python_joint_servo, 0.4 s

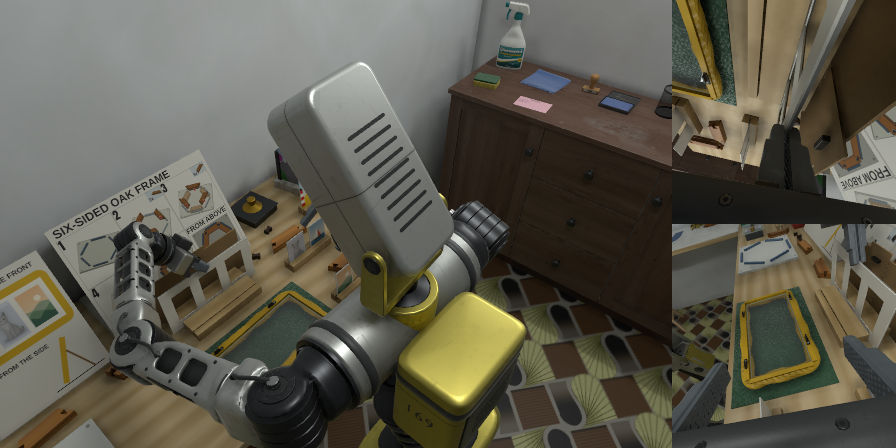R joints 18 32 4 101 96 -100 118, 411 -195 187, 3 88 -47, 100 -3 0, 110. L joints 73 16 -70 49 100 -74 -62, 585 38 136, -2 -58 -82, 100 3 -5, 3. Torso joints 444. Base. Camera -233 399 1014, 52 -52 -67, -72 -69 -3
right.servo_j([0.310, 0.556, 0.068, 1.763, 1.683, -1.739, 2.060])
right.gripper.move(0.110)
left.servo_j([1.273, 0.278, -1.229, 0.849, 1.748, -1.295, -1.088])
left.gripper.move(0.003)
torso.move(0.444)
base.move(0.000, 0.000, 0.000)

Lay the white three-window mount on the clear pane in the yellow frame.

left.servo_j([1.288, 0.285, -1.223, 0.868, 1.747, -1.309, -1.067])
left.gripper.move(0.000)
